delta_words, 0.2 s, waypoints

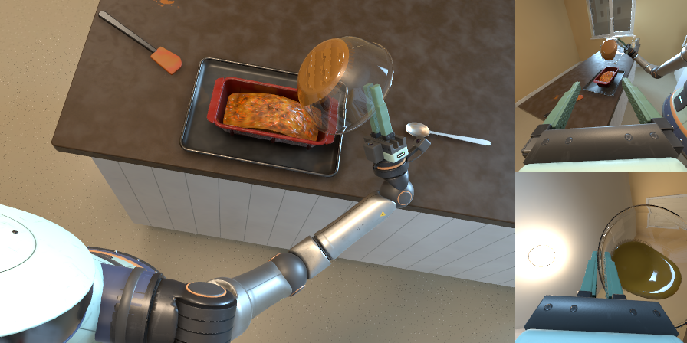R 264 804 481, -36 -68 64, -39 73 56, 10. L -420 760 427, 94 16 29, 29 3 -96, 80. Camera 1995, 6 93 36, 100 -6 0

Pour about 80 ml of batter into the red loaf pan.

R right 16 down 8 near 4 tipaway 3 tipleft 8 close 10 L left 1 near 1 tipaway 0
